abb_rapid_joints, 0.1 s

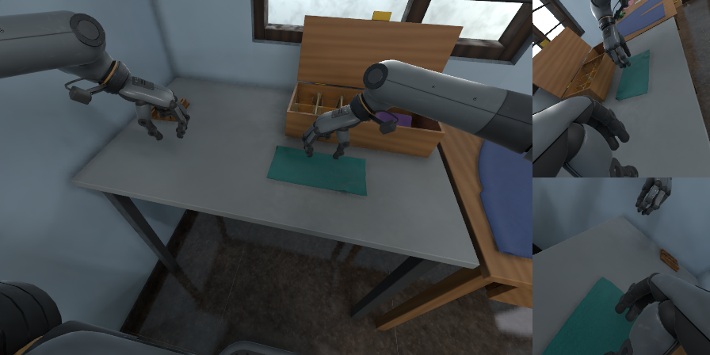R joints 82 50 -77 84 121 -56 -47, 615 -41 77, -1 2 -100, 4 100 2, 52, tips 17 13 123, 27 81 125, 6 81 125, -13 40 67. L joints 108 102 -109 109 133 -54 -47, 525 336 154, -1 0 -100, -52 86 0, 31, tips 17 -23 123, 26 -70 125, 6 -70 125, -13 -41 67. Torso joints 536. Base. Head 12 49. Camera 127 16 508, 65 13 -75, 20 -98 0
T_ROB_R: MoveAbsJ [82.2,49.9,-77.1,83.6,121.0,-56.4,-47.4], vmax, fine, tool0;
T_ROB_R: g_MoveTo 51.8;
T_ROB_R: Set_thumb [16.6,12.7,123.4];
T_ROB_R: Set_index [26.7,80.9,124.6];
T_ROB_R: Set_middle [5.6,81.2,124.8];
T_ROB_R: Set_ring [-13.1,40.4,66.5];
T_ROB_L: MoveAbsJ [108.1,101.8,-109.1,108.9,133.4,-53.8,-46.7], vmax, fine, tool0;
T_ROB_L: g_MoveTo 30.8;
T_ROB_L: Set_thumb [16.6,-23.0,123.4];
T_ROB_L: Set_index [25.6,-70.3,124.9];
T_ROB_L: Set_middle [5.6,-70.5,124.7];
T_ROB_L: Set_ring [-13.1,-40.6,67.1];
Set_torso [535.8];
Set_base [0.0,0.0,0.0];
Set_head [11.6,48.7];

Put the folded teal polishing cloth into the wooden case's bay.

T_ROB_R: MoveAbsJ [81.6,48.9,-77.2,82.7,120.5,-56.0,-47.8], vmax, fine, tool0;
T_ROB_R: g_MoveTo 52.0;
T_ROB_R: Set_thumb [16.7,13.3,123.4];
T_ROB_R: Set_index [26.4,81.1,124.7];
T_ROB_R: Set_middle [5.6,81.4,124.8];
T_ROB_R: Set_ring [-13.3,40.3,66.6];
T_ROB_L: MoveAbsJ [108.1,101.7,-109.1,108.8,133.4,-53.7,-46.6], vmax, fine, tool0;
T_ROB_L: g_MoveTo 30.6;
T_ROB_L: Set_thumb [16.7,-22.8,123.5];
T_ROB_L: Set_index [25.4,-69.8,124.8];
T_ROB_L: Set_middle [5.6,-70.0,124.7];
T_ROB_L: Set_ring [-13.2,-40.6,67.2];
Set_head [11.6,48.6];
